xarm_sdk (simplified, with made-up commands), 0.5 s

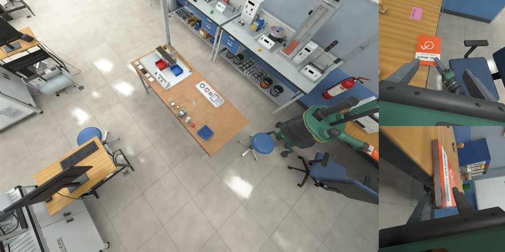R 635 280 759, 73 64 -24, 18 16 97, 48. L 494 268 1056, 66 0 -75, 1 -100 0, 99. Base. Camera -643 -1917 2434, -25 23 -94, 59 81 4
right.set_servo_cartesian([634.9, 279.8, 758.6, 103.9, -0.1, 131.0])
right.set_gripper_position(373)
left.set_servo_cartesian([494.4, 268.2, 1056.4, 179.7, -41.2, 0.5])
left.set_gripper_position(768)
base.move(0.0, 0.0, 0.0)

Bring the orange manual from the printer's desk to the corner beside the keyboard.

right.set_servo_cartesian([648.9, 291.6, 775.6, 104.1, -0.2, 131.0])
right.set_gripper_position(3)
left.set_servo_cartesian([494.3, 268.1, 1056.4, 179.7, -41.2, 0.5])
base.move(0.0, -0.1, 0.0)
